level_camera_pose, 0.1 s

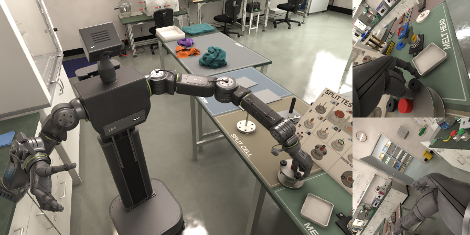R -311 443 346, 98 -5 -18, -16 27 -95, 81, tips 13 -10 103, 18 89 104, 3 90 105, -11 90 102, -24 88 86. L 419 760 585, 0 100 0, -79 0 62, 6, tips -3 -26 105, 28 -51 106, 6 -38 62, -8 -35 55, -18 -33 50. Base. Camera 852, -5 60 80, 100 8 0
R422611337598495482484527405081t500500500i500500500m500500500r500500500l500500500 L605690396500600500421500562006t500500500i500500500m500500500r500500500l500500500 B500500500

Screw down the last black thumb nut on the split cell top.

L605690396500600500421500562015t506507500i495493500r500500499
